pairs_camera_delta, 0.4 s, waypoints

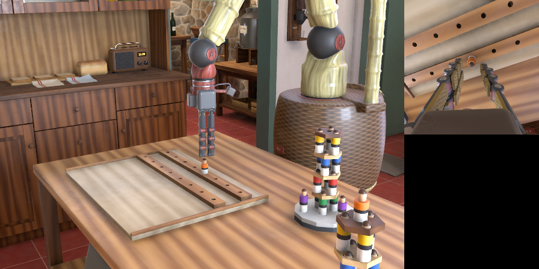R 8 38 1427, 2 96 27, -23 -26 94, 34. Base. Camera 537, -2 -96 -28

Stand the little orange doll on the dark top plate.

position x=-1 y=+36 z=+11 rotation rx=+0.2 ry=+0.0 rz=+0.2 | base forward=+0 left=+0 turn_left=+0.0
